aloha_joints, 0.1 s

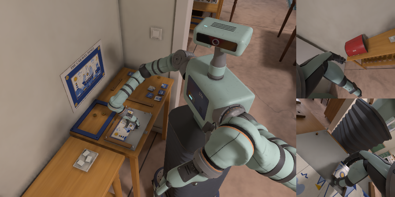R joints 32 49 -48 88 126 -107 -75, 334 -242 24, 0 0 -100, -78 63 0, 46, tips 13 7 105, 18 66 105, 3 66 105. L joints -12 114 53 95 140 -105 55, 378 415 575, 0 0 -100, -100 0 0, 81, tips 13 10 103, 18 -89 104, 3 -90 105. Torso joints 332. Base. Camera 511 601 1092, -23 -68 -70, -95 31 0
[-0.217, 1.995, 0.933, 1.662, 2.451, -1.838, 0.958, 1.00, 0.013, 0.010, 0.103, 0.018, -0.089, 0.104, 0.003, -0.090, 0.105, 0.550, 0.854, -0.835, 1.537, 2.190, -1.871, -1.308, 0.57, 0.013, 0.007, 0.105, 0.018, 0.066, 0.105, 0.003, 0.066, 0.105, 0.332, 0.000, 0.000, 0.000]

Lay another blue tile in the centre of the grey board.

[-0.216, 1.995, 0.934, 1.661, 2.452, -1.839, 0.958, 1.00, 0.013, 0.010, 0.103, 0.018, -0.089, 0.104, 0.003, -0.090, 0.105, 0.548, 0.852, -0.834, 1.539, 2.181, -1.866, -1.308, 0.61, 0.014, 0.006, 0.105, 0.018, 0.068, 0.105, 0.003, 0.068, 0.105, 0.332, 0.000, 0.000, 0.000]
